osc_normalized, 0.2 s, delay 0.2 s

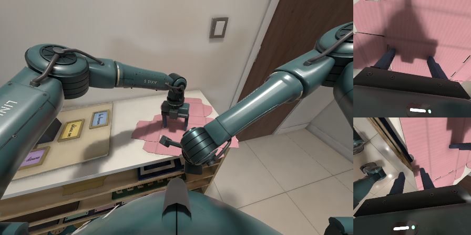R 337 -52 27, 39 -3 -92, 92 -10 39, 40. L 499 7 16, -9 2 -100, -20 -98 0, 85. Base. Head 0 43. Camera 111 0 434, 73 0 -68, 0 -100 0

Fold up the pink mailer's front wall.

[0.000, 0.000, 0.000, 0.000, 0.000, 0.000, 0.27, 0.000, 0.000, 0.000, 0.000, 0.000, 0.000, -0.54, 0.000, 0.000, 0.000, 0.000, 0.000]
